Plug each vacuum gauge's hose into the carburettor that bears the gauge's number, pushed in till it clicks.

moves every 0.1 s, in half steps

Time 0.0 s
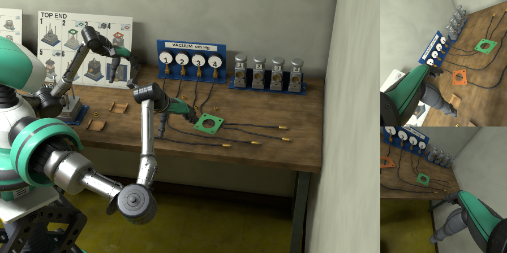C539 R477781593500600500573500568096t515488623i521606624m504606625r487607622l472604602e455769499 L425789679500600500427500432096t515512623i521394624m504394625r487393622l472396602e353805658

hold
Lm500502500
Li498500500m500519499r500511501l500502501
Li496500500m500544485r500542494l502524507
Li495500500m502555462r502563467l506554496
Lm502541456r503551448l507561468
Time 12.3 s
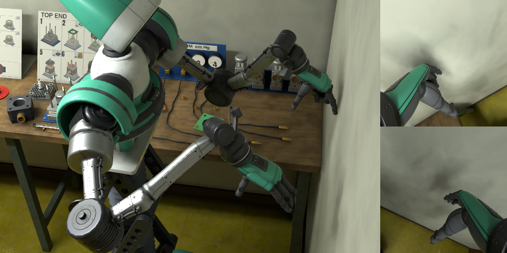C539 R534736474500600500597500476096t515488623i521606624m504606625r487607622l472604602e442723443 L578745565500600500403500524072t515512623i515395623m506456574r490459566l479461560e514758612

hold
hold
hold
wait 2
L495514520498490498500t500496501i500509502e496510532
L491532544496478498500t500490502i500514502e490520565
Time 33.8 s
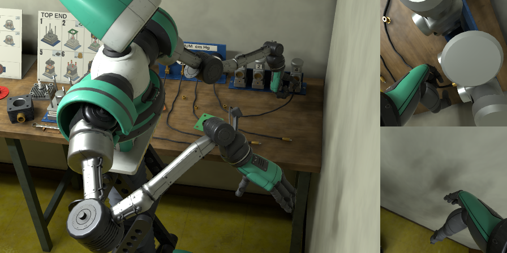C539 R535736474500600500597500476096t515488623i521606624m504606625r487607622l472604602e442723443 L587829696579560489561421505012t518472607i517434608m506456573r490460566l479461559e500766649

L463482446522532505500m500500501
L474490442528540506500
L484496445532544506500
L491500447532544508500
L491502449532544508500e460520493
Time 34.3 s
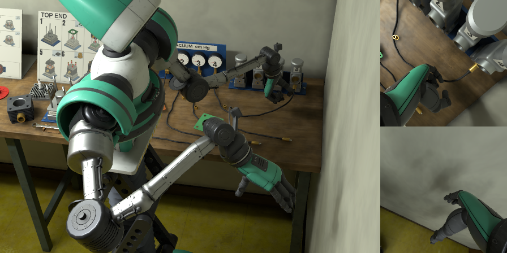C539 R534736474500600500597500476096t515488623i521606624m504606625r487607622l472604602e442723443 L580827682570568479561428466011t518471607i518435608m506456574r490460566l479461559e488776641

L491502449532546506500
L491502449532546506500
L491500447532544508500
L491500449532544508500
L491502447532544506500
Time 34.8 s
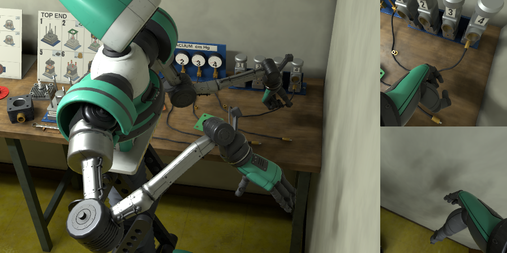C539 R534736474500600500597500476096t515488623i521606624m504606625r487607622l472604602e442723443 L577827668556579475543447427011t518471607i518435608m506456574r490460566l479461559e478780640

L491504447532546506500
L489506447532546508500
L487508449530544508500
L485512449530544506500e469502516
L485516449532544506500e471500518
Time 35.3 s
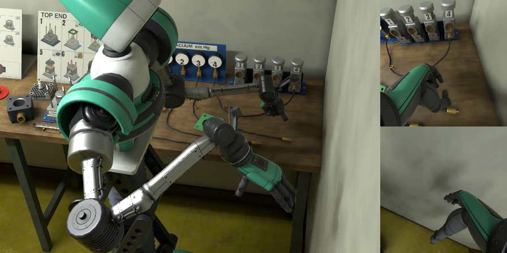C539 R534736474500600500597500476096t515488623i521606624m504606625r487607622l472604602e442723443 L573830655541589479510473404011t518471607i518435608m506456574r490460566l479461559e470782642

L483522449532544508500e475500516
L483524451530542508500e479498515
L485524457526538506500
L488520463522532505500
L491522477514522503500
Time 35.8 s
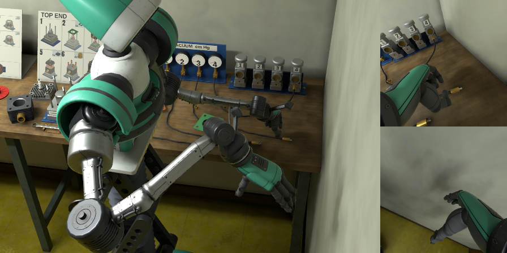C539 R534736474500600500597500476096t515488623i521606624m504606625r487607622l472604602e442723443 L568836643530595490476497403011t518471607i518435608m506456574r490460566l479461559e465781645

L495522490506512500500
L498516496502504500500
hold
hold
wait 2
L500500500
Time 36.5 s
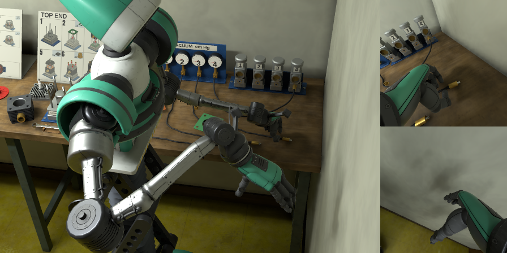C539 R534736474500600500597500476096t515488623i521606624m504606625r487607622l472604602e442723443 L568839642529595491471500404011t518471607i518435608m506456574r490460566l479461559e465781645

L504504500
L508506501
L510506501
L510506501
L508508499
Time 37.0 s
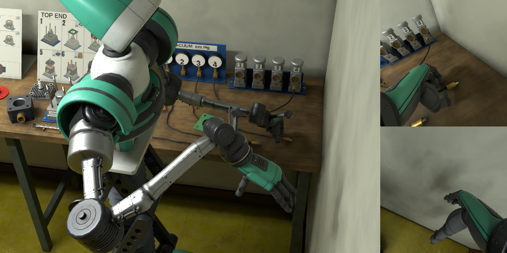C539 R534736474500600500597500476096t515488623i521606624m504606625r487607622l472604602e442723443 L570840642529595491471500404011t518471607i518435608m506456574r490460566l479461559e467781644

L504510498
L502510500
L500510502
L500510500
L500510500
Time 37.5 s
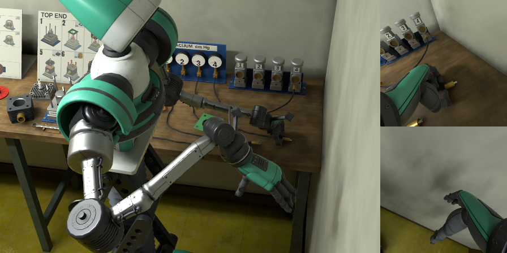C539 R534736474500600500597500476096t515488623i521606624m504606625r487607622l472604602e442723443 L570843642529595491471500404011t518471607i518435608m506456574r490460566l479461559e467782643

L500508500
L500508500
L500500500
hold
Lt499500500
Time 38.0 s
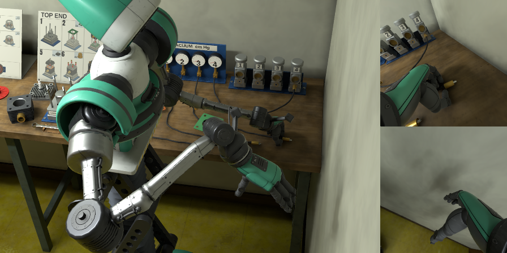C539 R534736474500600500597500476096t515488623i521606624m504606625r487607622l472604602e442723443 L570844642529595491471500404011t518471606i518435608m506456574r490460566l479461559e468782643

Lt499500500
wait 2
Lt500496500i500504500
Lt500495500i500505500
hold
Li501505500
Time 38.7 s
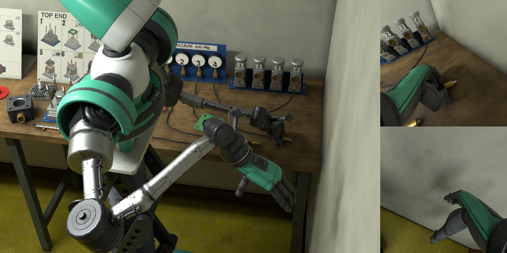C539 R534736474500600500597500476096t515488623i521606624m504606625r487607622l472604602e442723443 L570844642529595491471500404005t518467606i518439608m506456574r490460566l479461559e468782643

Li501505500
Lt500499500i501505500
Lt500498500i500505500
Lt500497500i499500500
Lt500496498i500504497m500500499
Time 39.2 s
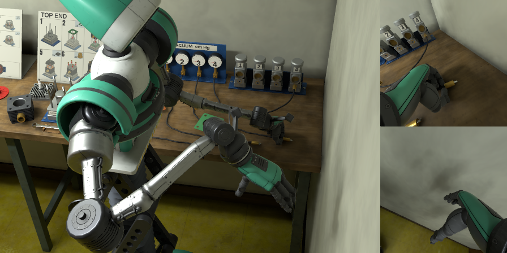C539 R534736474500600500597500476096t515488623i521606624m504606625r487607622l472604602e442723443 L570844642529595491471500404000t518465607i518444608m506456574r490460566l479461559e468782643

L500502500t502486492i503513491m500500497r500499498l500499498
Lt503479485i505521484r500500497l501500497
L500500500t504476483i506523482m500500497l501499497
Li505522483m500500497r500500497l501499498
Li505522484m500500497r500500497l500500498
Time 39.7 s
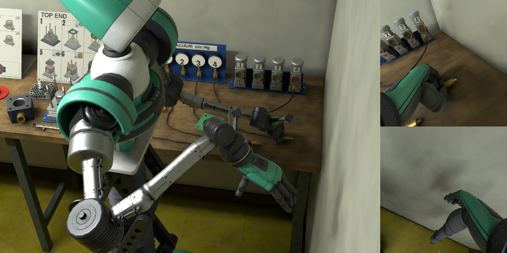C539 R534736474500600500597500476096t515488623i521606624m504606625r487607622l472604602e442723443 L570844642529595491471500404000t518462605i519446606m506456570r490460562l479460556e468782643

Lt503477484m500500497l500500498
Lt503476484m500500497r500500497l500500498
hold
Lt503476482i505523482m500500497r500499497l500499498
hold
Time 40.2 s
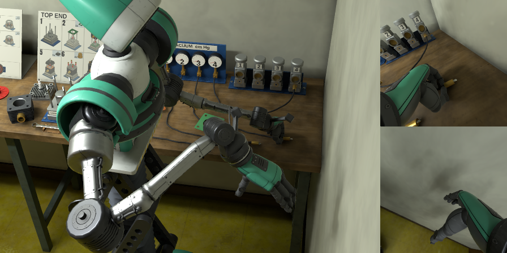C539 R534736474500600500597500476096t515488623i521606624m504606625r487607622l472604602e442723443 L570844642529595491471500404000t518462605i519446607m507456566r491460558l479460553e468782643

L500496502500498500500
L500478504498496500500m500499498r499499499l500499499
L499458510494490498500
L497456522485476491500
L496466534479462487500t504476483r500499499
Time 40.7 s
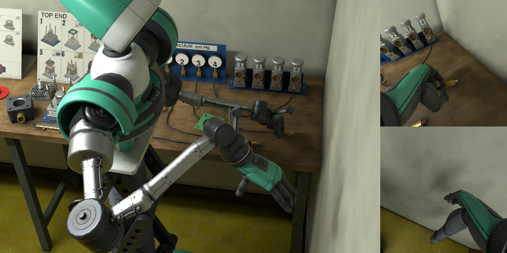C539 R535736474500600500597500476096t515488623i521606624m504606625r487607622l472604602e442723443 L570837644532594489479496402000t517462605i519446607m507455563r490458557l478458551e466782643

L495476540475456486500
L497478542473454486500
L497480542473454486500e501504486
L495482542473454486500e503504486
L495486540473454486500e503504484
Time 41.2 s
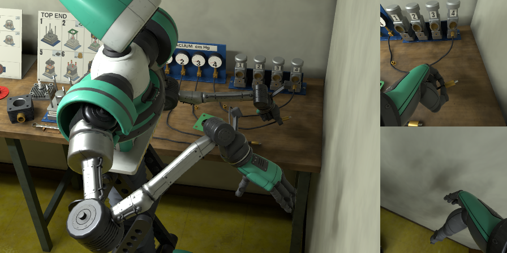C539 R535736474500600500597500476096t515488623i521606624m504606625r487607622l472604602e442723443 L570832655549586484517473405000t517462605i519446607m507455563r490458556l478458551e465783639

L495488542473454486500e504500496
L497490542473454486500e505496508
L497492542473454486500e508498503
L497496540473454486500e508500497
L495500540473454486500e506498506
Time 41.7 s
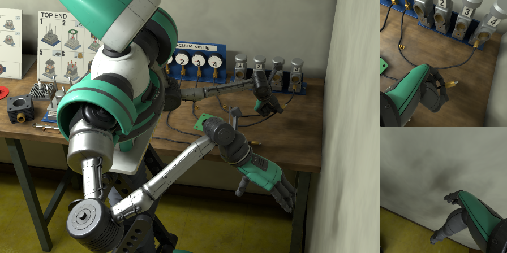C539 R534736474500600500597500476096t515488623i521606624m504606625r487607622l472604602e442723443 L570829665565575488547447429000t517462605i519446607m507455563r490458556l478458551e467783639

L495502542473454486500e508498505
L497504542473454486500e512500493
L497508540473454486500e517500485
L497512540475454486500e519500485
L499512540475454486500e519498487
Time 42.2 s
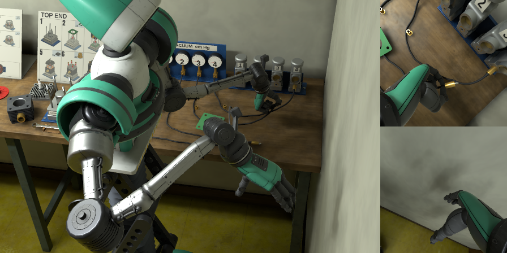C539 R534736474500600500597500476096t515488623i521606624m504606625r487607622l472604602e442723443 L570831676576565501561428468000t516462605i519446607m507455563r490458556l478458551e471783637

L500514538475456486500
L500510536479462489500
L498508532485470491500
L502504528490482495500
L502502524494490498500
